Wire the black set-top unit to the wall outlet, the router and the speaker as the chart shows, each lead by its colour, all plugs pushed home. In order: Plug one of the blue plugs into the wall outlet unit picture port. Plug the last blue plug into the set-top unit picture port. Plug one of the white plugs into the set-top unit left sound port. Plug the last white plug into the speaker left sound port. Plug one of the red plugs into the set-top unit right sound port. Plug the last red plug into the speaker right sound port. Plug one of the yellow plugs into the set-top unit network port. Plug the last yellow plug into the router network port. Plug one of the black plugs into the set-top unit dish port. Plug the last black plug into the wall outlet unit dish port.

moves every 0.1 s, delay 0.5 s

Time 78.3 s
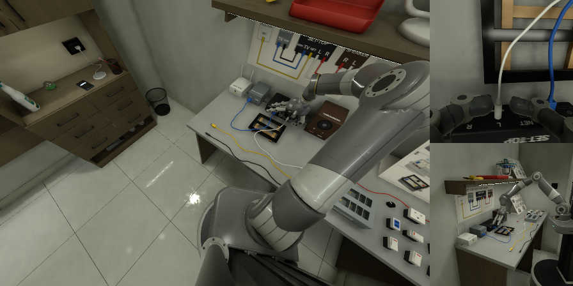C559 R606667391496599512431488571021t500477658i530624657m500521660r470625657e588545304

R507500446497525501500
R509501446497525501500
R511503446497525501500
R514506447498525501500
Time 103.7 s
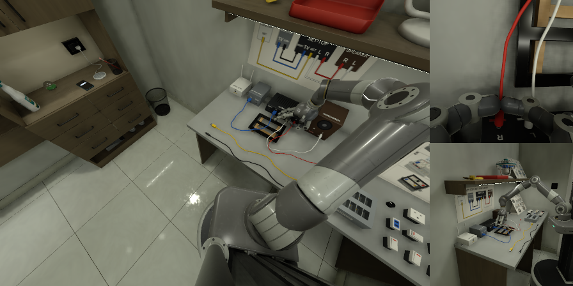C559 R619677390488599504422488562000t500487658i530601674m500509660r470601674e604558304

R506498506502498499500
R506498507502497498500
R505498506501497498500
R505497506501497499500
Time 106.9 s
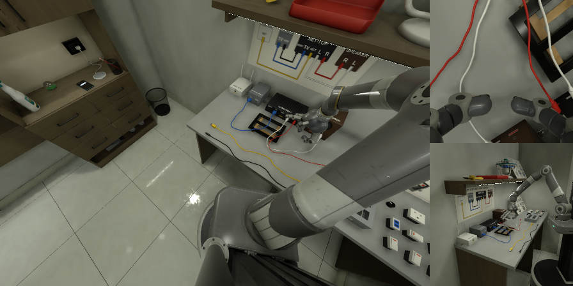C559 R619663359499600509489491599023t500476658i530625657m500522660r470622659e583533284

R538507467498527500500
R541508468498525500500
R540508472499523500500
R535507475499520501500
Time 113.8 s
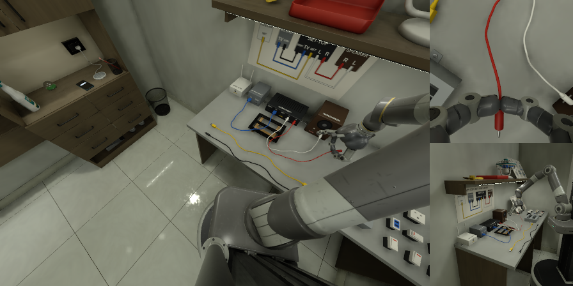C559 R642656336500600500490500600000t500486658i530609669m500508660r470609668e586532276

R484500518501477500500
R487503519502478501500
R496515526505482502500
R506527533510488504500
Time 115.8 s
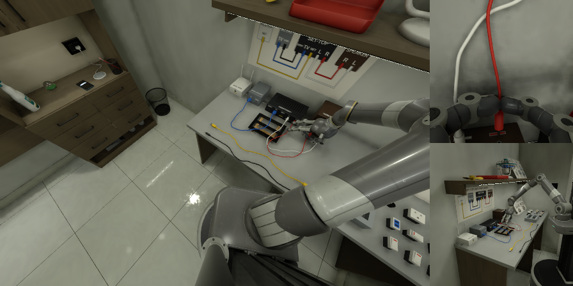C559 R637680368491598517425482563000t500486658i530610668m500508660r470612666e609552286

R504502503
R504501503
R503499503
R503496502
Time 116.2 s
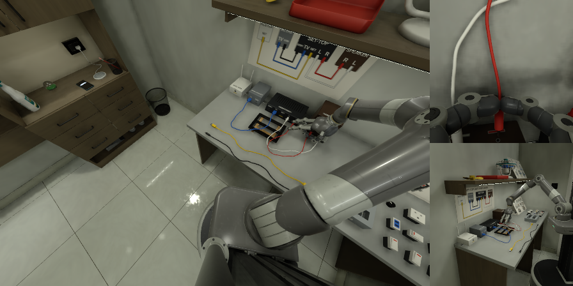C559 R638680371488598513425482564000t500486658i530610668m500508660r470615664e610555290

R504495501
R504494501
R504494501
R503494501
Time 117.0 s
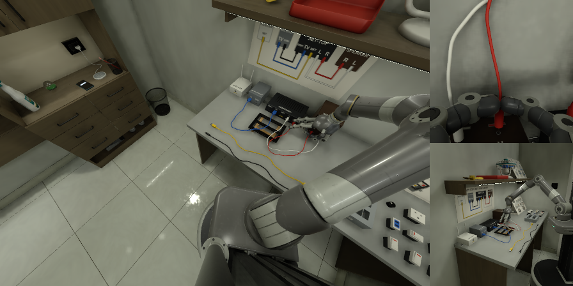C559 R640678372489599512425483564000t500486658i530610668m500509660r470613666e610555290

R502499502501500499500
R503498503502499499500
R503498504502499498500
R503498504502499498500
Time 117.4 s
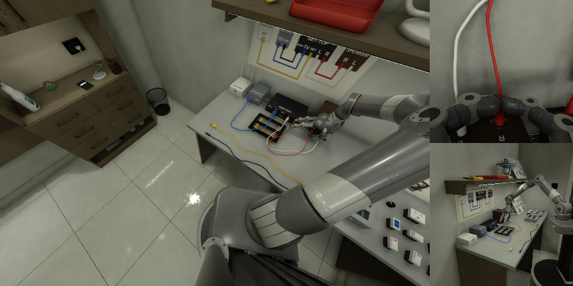C559 R640677372489599512425484564000t500486658i530610668m500509661r470612667e609555290

R503498504502499498500
R503498505502499498500
R504497506502499498500
R505497506502499498500
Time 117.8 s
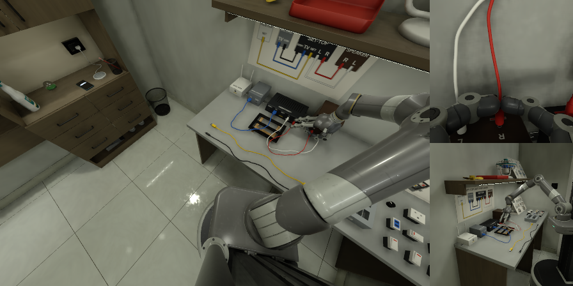C559 R641677372490599513424484563000t500486658i530610668m500509661r470612667e609554290

R505497507503498498500
R506497508503498498500
R505497506502499498500r500499500
R506497507502499498500
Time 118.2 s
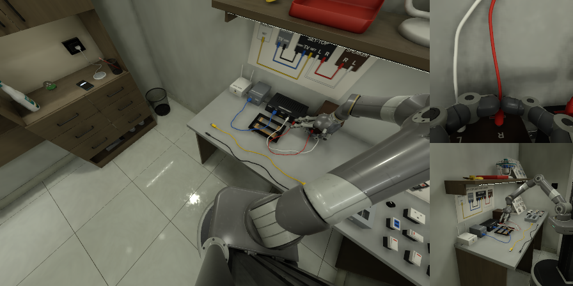C559 R641677373492598516423484561000t500486658i530610668m500509661r470612667e609554290

R506497507502500499500
hold
hold
R503499503
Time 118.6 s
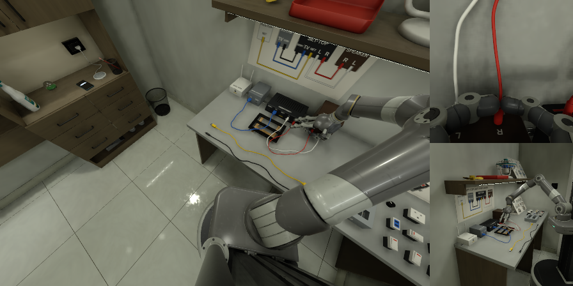C559 R642677374494598518421484559000t500486658i530610668m500509660r470610668e609554289

R500501500501499499500i500501500r500501500
R500501499t500500499i500504497m500500499r500503498
Rt500497500i500510493m500506500r500510493
Rt500494500i500513490m500509500r500513490
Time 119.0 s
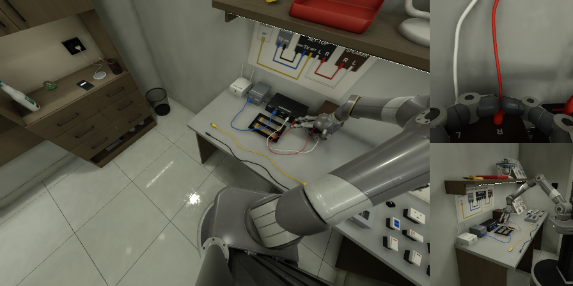C559 R642677374494598519421484559000t500486658i530610668m500509660r470610668e609553289

Rt500493500i500510492m500509500r500511491
Rt500493501
Rt500494501
Rt500494501
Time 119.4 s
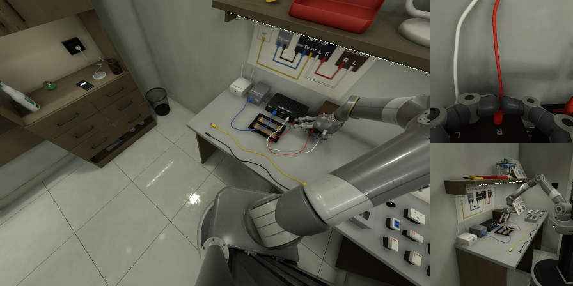C559 R641677373494598519420484558001t500485658i530615665m500510660r470614666e609553288

R501499498t500494502
R500492497500502500500
R498484494500505500500t500492502m500503500
R494481491499511500500e487484492
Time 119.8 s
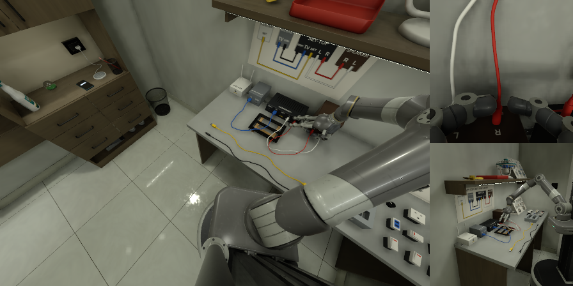C559 R641677374494598519420484558014t500481657i530624657m500519660r470625657e609553288

R490482488498517500500t500499500
R487482485497522501500t500502500
R484482481497525501500
R484487477497526500500
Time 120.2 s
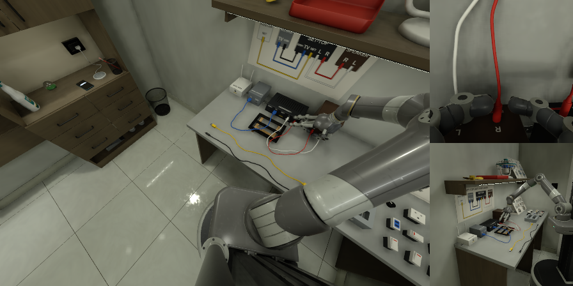C559 R640672372496598519424485563022t500475658i530624657m500520660r470625657e606550286

R484492473497526500500
R483496467497526501500
R482498462497526502500
R481499456497526502500
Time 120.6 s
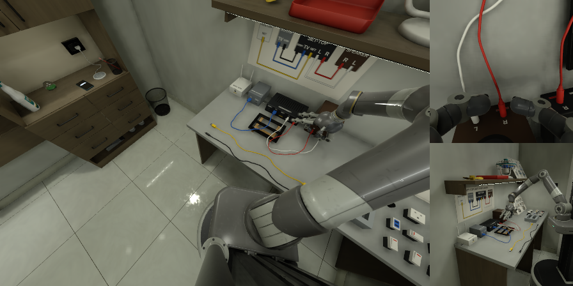C559 R634665364502599516451487586023t500475658i530624657m500522660r470625657e595540284

R480499451497526502500
R479500448498526502500
R479503448498526503500
R481506449497526503500
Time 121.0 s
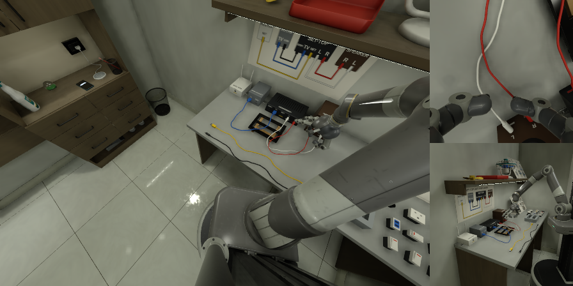C559 R627663349506599511489490599023t500476658i530624657m500522660r470625657e582531280

R482508450497525503500
R484508455498522503500
R487508461499519502500
R491507470499515502500
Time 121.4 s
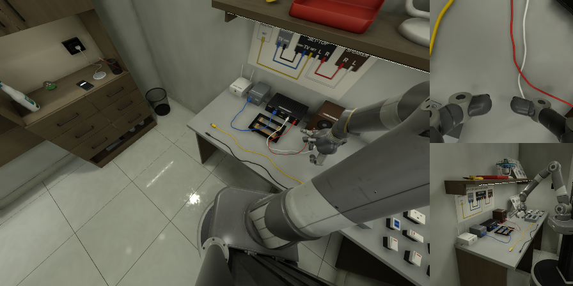C559 R619664329506600507525492596023t500476658i530624657m500522660r470625657e568524272

R493505479499511502500
R497503489
hold
hold
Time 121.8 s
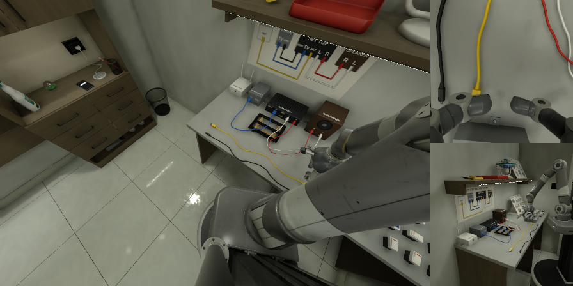C559 R612667308505600503557495582023t500476658i530624657m500522660r470625657e560522267

hold
R500509500
R501519500500499501500
R502525500
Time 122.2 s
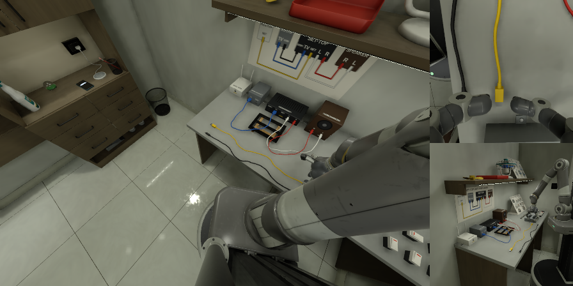C559 R610669302503600502565496576023t500476658i530624657m500522660r470625657e558521266

R501525500501499500500
R500520500
R500515500
R500511500
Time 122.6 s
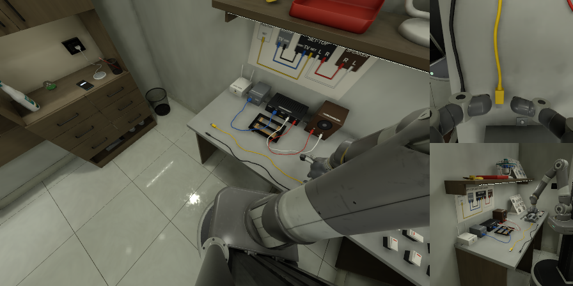C559 R610674302502600502564497576023t500476658i530624657m500522660r470625657e563523268

R500509500e511504502
hold
hold
R500501500t500504500m500495500
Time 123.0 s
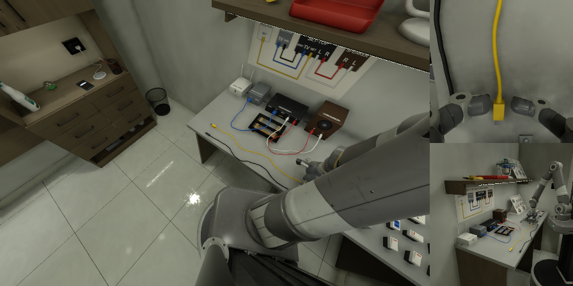C559 R610682303502600502564497577023t500476658i530624657m500522660r470625657e573526272

hold
Rm500495500
Rt500503500m500495500
Rt500503501m500495500
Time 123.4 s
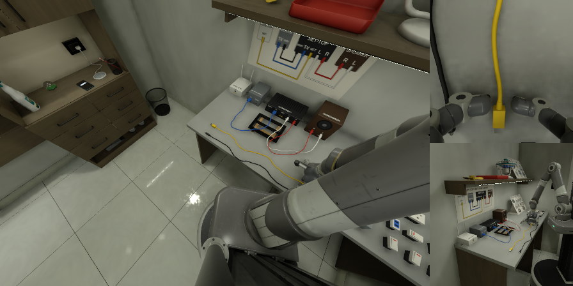C559 R610684302502600502564497577022t500476658i530624657m500522660r470625657e575527272

Rt500503501m500495500
Rt500503501m500495500
Rt500504500m500495500
Rt500504500m500495500
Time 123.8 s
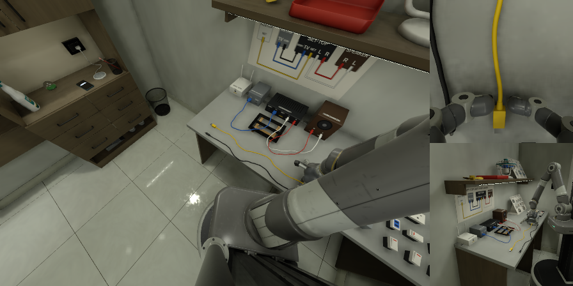C559 R610685302502600502564497577013t500480657i530624657m500516660r470625657e575527272

Rt500500499m500499499
Rt500502499i500498502m500495498r500497503
Rt500504498i500493506m500492496r500493506
Rt500505498i500493506m500491496r500493506
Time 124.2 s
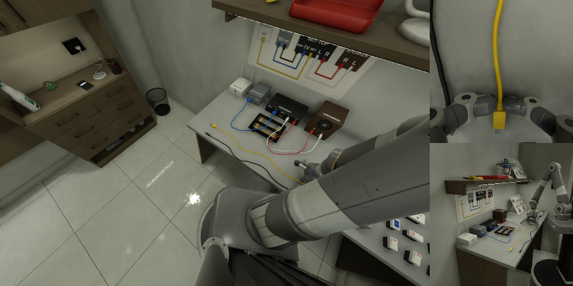C559 R610684302502600502564497577004t500483658i530624657m500510660r470625657e575527272

Ri500492506r500492506
Ri500492506r500492506
Rt500505498i500492506r500492506
Ri500492505r500492505
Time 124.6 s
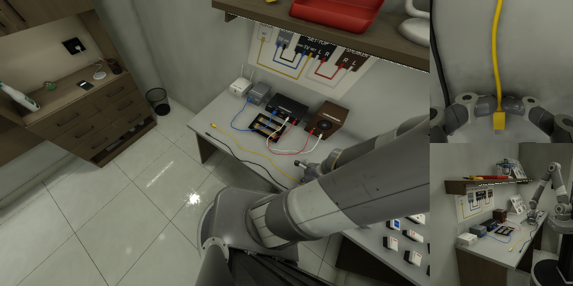C559 R610685302502600503564497577002t500483657i530622659m500509660r470622659e575527272

R499499500t500506498i500492505r500492505
R499495499499500501500i500492505r500492505
R499491499i500492505r500492505
R500490500i500492505m500491495r500492505
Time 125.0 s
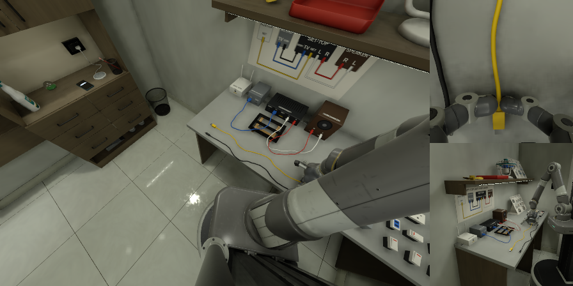C559 R610684303502600503564496577001t500483658i530614666m500508660r470614666e575527272

R500485500t500504498i500495503m500494497r500494503
R500478500i500499500r500499500
R500474500i500503498r500503498
R500475500i500505497r500506497
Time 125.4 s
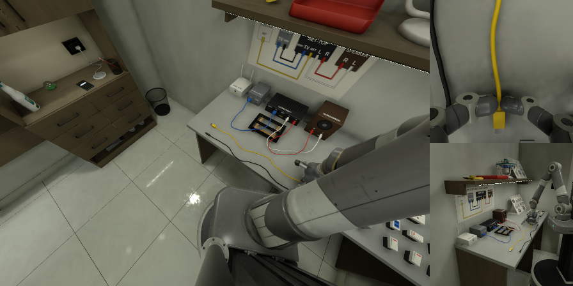C559 R610682303502600503564497577001t500484658i530604672m500508661r470604672e573526271

R500482500
R500492500i500503498r500503498
hold
Ri500499500r500499500
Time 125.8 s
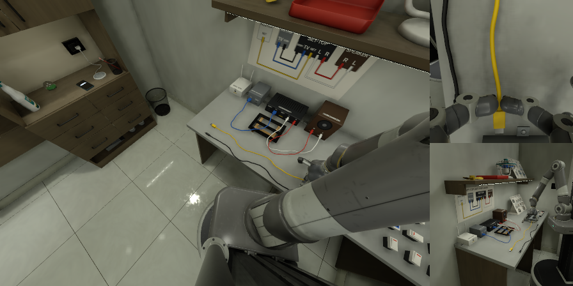C559 R610672303502600503564497577001t500484658i530603672m500509661r470602672e564523267

Rt500503498i500499500m500495497r500499500
R500498503500497500500i500501500r500501500
R499493508500493500500
R498488513499488500500
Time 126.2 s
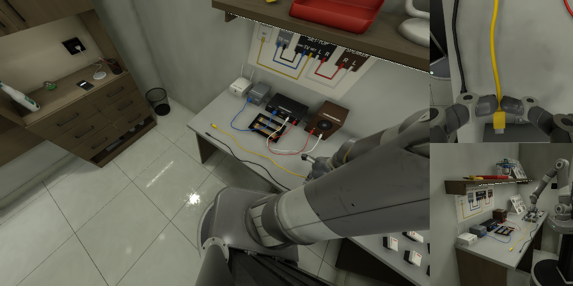C559 R610669302502600502564497577001t500484658i530606670m500509661r470606670e559522265

R498483518499483501500
R497480523499480501500
R495478527499478501500t500504498i500499500m500494496r500498501
R492480530499476501500i500498501m500493496r500497502
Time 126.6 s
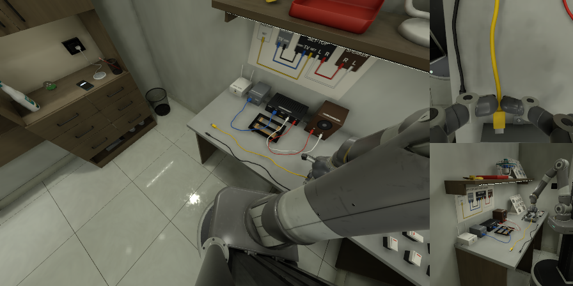C559 R610667305502600502558497582002t500484658i530607670m500509661r470607670e558521265

R490483532499475500500t500505498i500495502r500495503
R487487535499475500500i500493503r500495503
R484490538500476501500t500504498i500496502m500494497r500499500
R481493541500476501500i500502499r500501499
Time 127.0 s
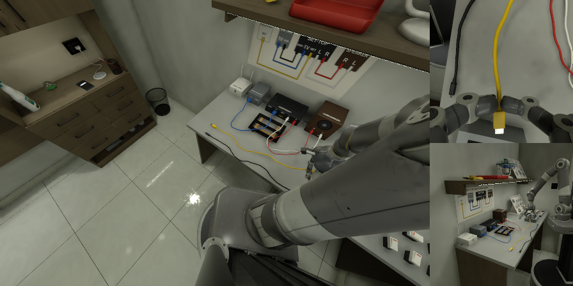C559 R608659314500600501533499594001t500484658i530606671m500509661r470607671e555521266

R479496542500476500500i500505498r500504497
R477498543501476500500m500493496
R476499544501476500500i500501499m500494496r500501499
R476500545501476500500i500501499r500501500e520508520
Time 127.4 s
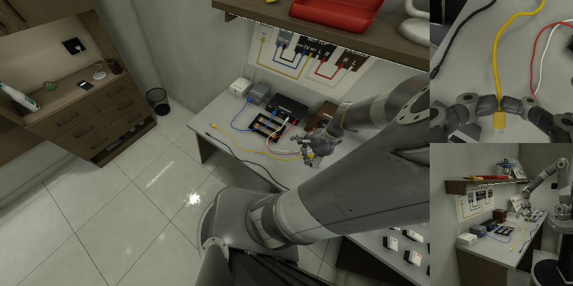C559 R603652329500600500495500600001t500484658i530600673m500509661r470602673e556521268

R477501547501476501500i500502499r500502499e522510523
R485505550501478501500e525515530
R493513555502481500500t500505498i500498501m500492496r500498501
R504520556503487500500i500495503r500495503
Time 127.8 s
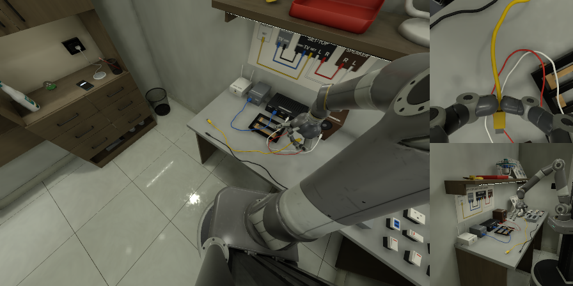C559 R593651349500600500459501591001t500484658i530605671m500509661r470605671e561523276

R515525553504493501500t500505497i500494503m500491495r500493504
R519527546504496501500t500504498i500497501m500494496r500497502
R519526537504498500500i500502499r500502499
R515524528i500505498r500505497
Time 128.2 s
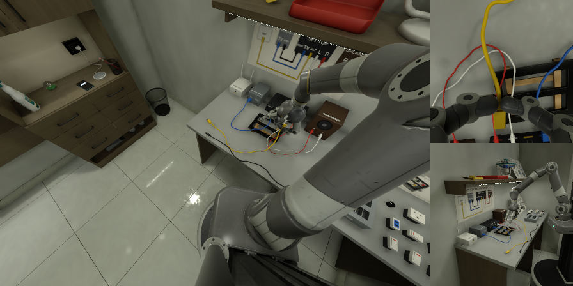C559 R586655374500600500429500570001t500484658i530605671m500509661r470605671e573530289

R512524518
R510523512502500500500i500503498r500503498
R509521509
R506516505
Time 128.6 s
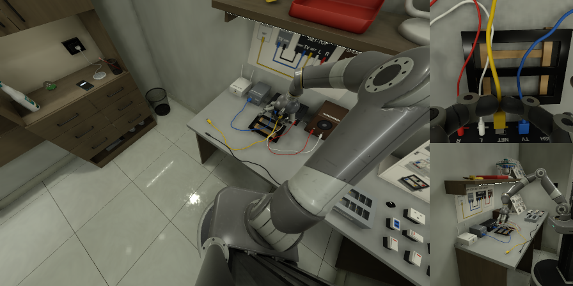C559 R593667393498600504425496566001t500484658i530603672m500509661r470603673e584544306

hold
R500501500r500501499
hold
hold
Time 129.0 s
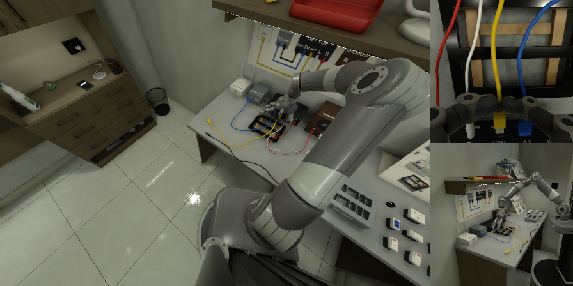C559 R597676399498600505425495565001t500484658i530606670m500509661r470606670e588552313

R502500503
R504500505500500499500
R505500505
R504500505
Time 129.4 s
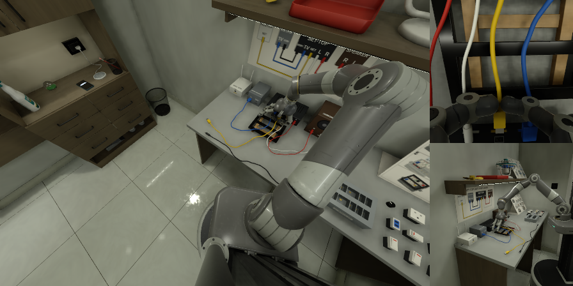C559 R597678399498600506425495566001t500484658i530607670m500509661r470607670e589553314

R504500504
R503500503
R502500502
R502500503
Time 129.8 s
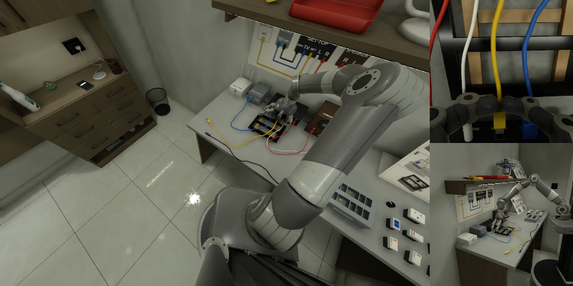C559 R598678401499600506425496565001t500484658i530607670m500509661r470607669e589554315

R503500503501500500500
R503499503
R502499502
hold
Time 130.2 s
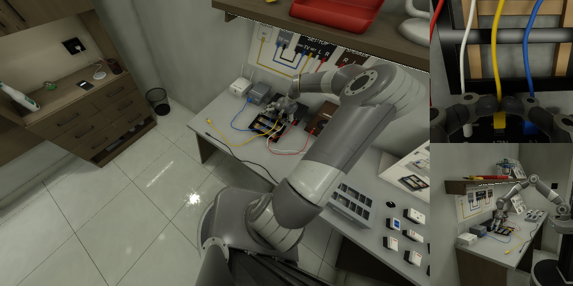C559 R600678402499600506425496566001t500484658i530607670m500509661r470607669e589555316

hold
R502500502500499500500
R503500504500498500500
R504500504500497499500
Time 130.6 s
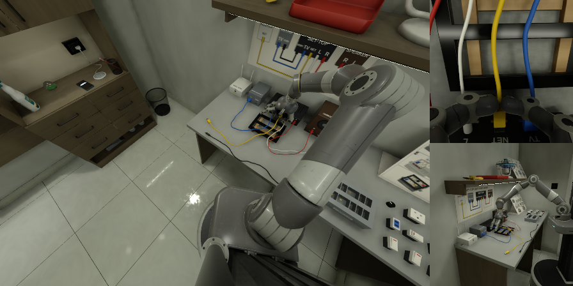C559 R600677403499600506425495566001t500484658i530607670m500509661r470607669e590555316

R504500504500497499500
R504499505501497500500
R505499505501497500500
R506499506501497500500
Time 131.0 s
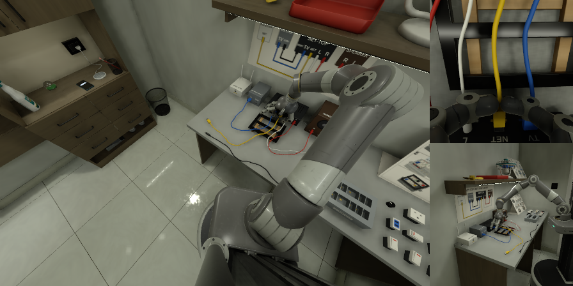C559 R601677404499600506424495565001t500484658i530607670m500509661r470607669e590556316

R506500507501497499500i500498501m500492496r500498501
R507500507501497499500t500505498i500496502r500496503
R507499508500497500500t500505497i500494503m500491495r500495503
R505499506500498500500t500504498i500494504m500493496r500494504
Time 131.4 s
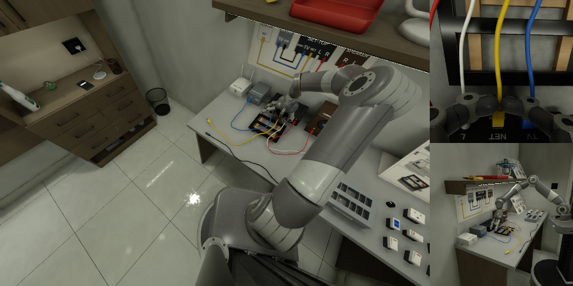C559 R601677405499600507421495561001t500484658i530607670m500509661r470607669e590556317

Ri500499501m500494497r500498501
Ri500503499r500502499
Ri500504498r500504498
R505500505
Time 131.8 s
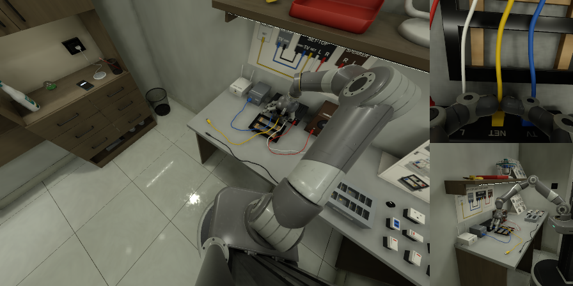C559 R602677406499600506420496559001t500484658i530602672m500509661r470604672e591557318

R502500502i500503498r500503498
R500500500
R500500499t500501499i500506496m500497498r500506496
R500500500t500498499i500513491m500504499r500513491
Rt500495500i500515488m500509499r500516488
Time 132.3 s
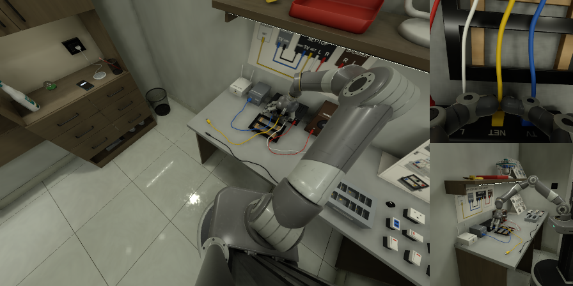C559 R602677405500600507419496559001t500484658i530605671m500509661r470606671e591557317

Rt500495500i500512490m500509499
Rt500495500i500507494m500506500r500507494
Rt500496500
Rt500496501
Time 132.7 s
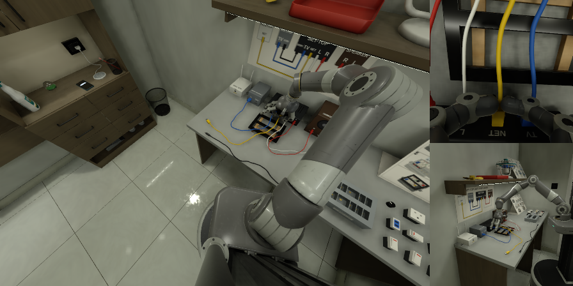C559 R602677405500600507419496559003t500484658i530612667m500510661r470612667e590556316

R500499499
R499491497500498500500
R495482493500496501500t500495501m500503500
R487474485499491501500t500498500e498483483
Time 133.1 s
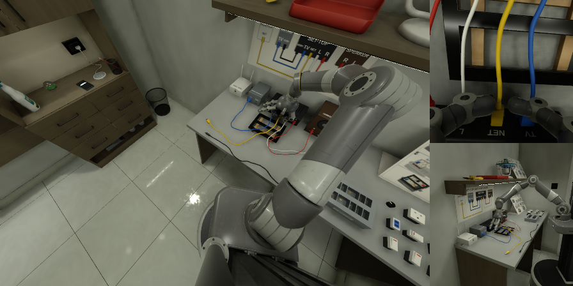C559 R602677405500600507419496559015t500480657i530625657m500518660r470624657e590556317

R481471477497486501500
R478472472497483501500
R476477470497484500500
R479484474497487500500
R484489481497490501500
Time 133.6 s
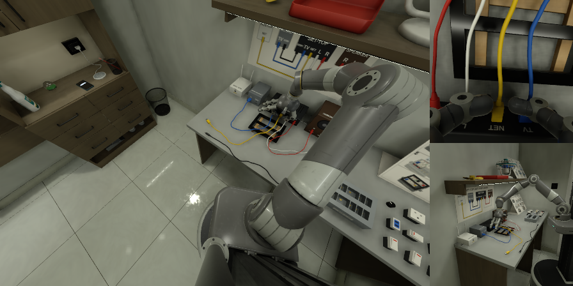C559 R600671403499600507416495555021t500476658i530625657m500520660r470624657e589551312

R492495490
hold
hold
hold
